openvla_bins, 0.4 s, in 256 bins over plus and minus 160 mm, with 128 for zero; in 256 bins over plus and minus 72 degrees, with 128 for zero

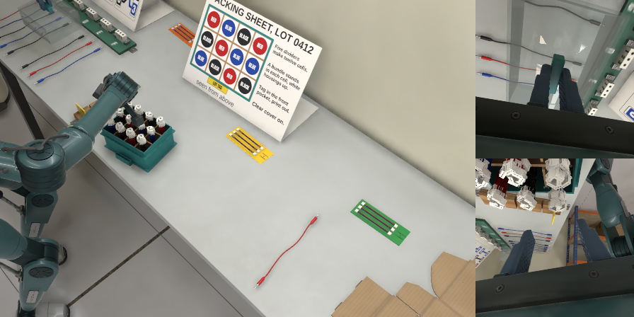R -369 -138 1365, -45 15 88, -45 82 -36, 57. L -636 -509 1645, 0 61 79, 67 -58 45, 13. Base. Camera 1132, 0 -62 -78

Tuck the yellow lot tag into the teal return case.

111 123 140 137 139 103 152 180 155 84 128 126 126 0 128 128 128
